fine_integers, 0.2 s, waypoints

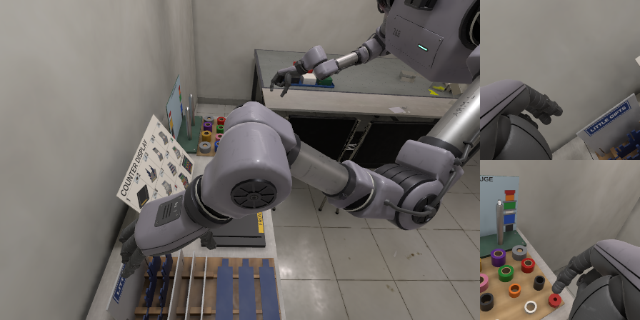R 297 -414 1113, 27 22 -94, 57 -82 -2, 31, tips 15 15 124, 23 78 126, 5 44 74, -11 41 66, -27 38 59. L 614 441 1263, 0 -2 -100, -100 1 0, 96, tips 15 12 123, 26 -105 124, 5 -106 125, -16 -106 122, -40 -102 103. Base. Camera 538 639 1633, -6 -73 -68, -100 2 7
29725,-41450,111272,-28399,-8812,-4932,3078,1529,1481,12441,2325,7764,12570,500,4353,7427,-1134,4052,6601,-2705,3765,5948,61446,44142,126286,22033,-22207,305,9600,1501,1197,12309,2592,-10543,12444,500,-10619,12530,-1612,-10634,12168,-3972,-10203,10318,0,0,0

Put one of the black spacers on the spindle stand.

29813,-41457,111293,-28400,-8812,-4926,3159,1539,1469,12442,2336,7783,12572,500,4354,7439,-1127,4069,6613,-2711,3788,5998,61517,44135,126320,22025,-22203,301,9600,1500,1195,12309,2592,-10541,12444,500,-10617,12530,-1612,-10634,12168,-3972,-10201,10319,5131,1152,5
